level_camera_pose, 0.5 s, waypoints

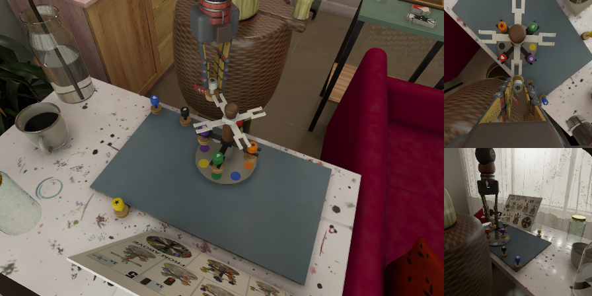R 0 468 559, -1 100 -1, -90 -1 -44, 24. Camera 680, 4 80 59, 100 -5 0
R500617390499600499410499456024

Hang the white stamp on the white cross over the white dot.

R501618389500600500410500456019
